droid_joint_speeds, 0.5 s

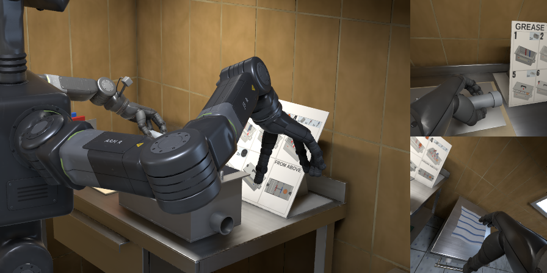R joints 124 77 -103 120 80 -75 44, 427 -332 274, 0 0 -100, 100 0 0, 96, tips 15 -12 123, 21 106 124, 4 106 125, -13 107 122, -28 104 102. L joints 68 72 -78 62 129 -38 -1, 557 512 100, 21 -59 -78, -94 -34 1, 26, tips 15 -27 124, 24 -68 125, 6 -68 125, -10 -42 56, -22 -41 51. Torso joints 322. Base. Camera -317 -1337 723, 47 83 -29, 87 -49 1

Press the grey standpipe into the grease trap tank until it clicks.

[0.00, 0.00, 0.00, 0.00, 0.00, 0.00, 0.00, 0.00, 0.000, 0.000, 0.000, 0.000, 0.000, 0.000, 0.000, 0.000, 0.000, 0.000, 0.000, 0.000, 0.000, 0.000, 0.000, 0.57, 0.12, -0.44, 0.37, -1.21, -0.19, 0.86, 0.88, 0.000, 0.000, 0.000, 0.000, 0.000, 0.000, 0.000, 0.000, 0.000, 0.000, 0.000, 0.000, 0.000, 0.000, 0.000, -0.001, 0.000, 0.000, 0.000]
